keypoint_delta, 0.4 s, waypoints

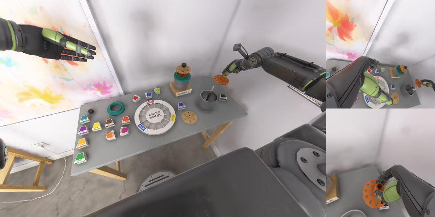R 386 410 584, -33 92 19, 48 -1 88, 16, tips 15 30 124, 24 60 125, 6 61 125, -10 43 56, -22 42 51. L -231 162 352, 85 48 21, 40 -31 -86, 96, tips 15 12 123, 21 -106 124, 4 -106 125, -13 -107 122, -28 -104 102. Base. Camera 607, 0 80 61, 100 0 0

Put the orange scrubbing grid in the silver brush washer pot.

R494451426505501490482502467t501518495i498491497m500491496r500500500l501499501 L500500501500501499500501499 B500500500
